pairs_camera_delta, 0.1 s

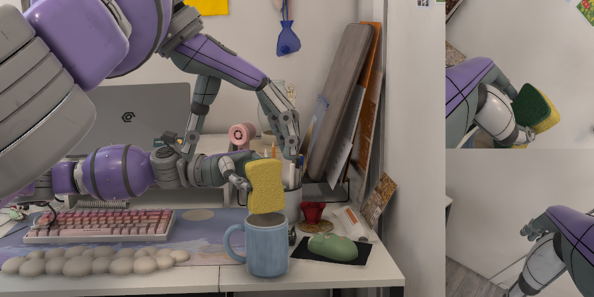R 17 0 626, 5 97 24, 100 -4 -3, 96, tips 15 -12 123, 21 106 124, 4 106 125, -13 107 122. L 70 56 963, 47 34 -82, -87 32 -36, 24, tips 14 -19 125, 14 -73 127, 6 -43 72, -10 -40 64. Camera 464, -5 -97 -24

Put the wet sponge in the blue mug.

R: position x=+0 y=+0 z=+0 | L: position x=+4 y=+17 z=+2 rotation rx=-1.7 ry=-0.1 rz=+2.9 grip=-15 thumb thumb_x=+1 thumb_y=-6 thumb_z=+0 index index_x=+1 index_y=+8 index_z=-1 middle middle_x=+0 middle_y=+0 middle_z=+0 ring ring_x=+0 ring_y=+0 ring_z=+0
